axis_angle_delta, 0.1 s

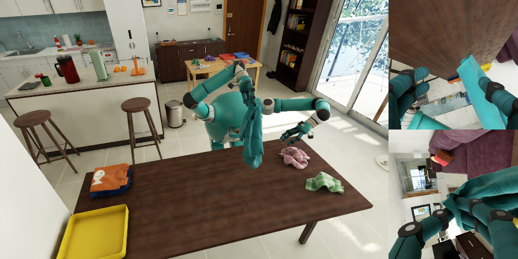R 525 -125 531, 93 -5 -38, -38 1 -93, 0, tips 0 -3 144, 12 10 147, -12 17 145. L 484 147 220, 2 -80 -60, 91 -24 34, 67, tips 0 44 146, 12 -41 146, -12 -41 147. Base. Camera 1263 -533 959, -80 15 -58, 21 98 -5

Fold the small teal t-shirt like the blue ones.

right position: 0.5 -0.4 -0.3; rotation: 0.02 0.00 -1.00 0.8; thumb: 0.0 0.8 -0.4; index: 0.0 -0.9 -0.4; middle: 0.0 -0.4 -0.1
left position: 0.0 -0.8 0.4; rotation: 0.14 -0.86 -0.49 9.2; gripper: 6.3; thumb: 0.0 -0.3 0.0; index: 0.0 0.7 0.0; middle: 0.0 0.7 0.0
base: 0.0 0.0 0.0
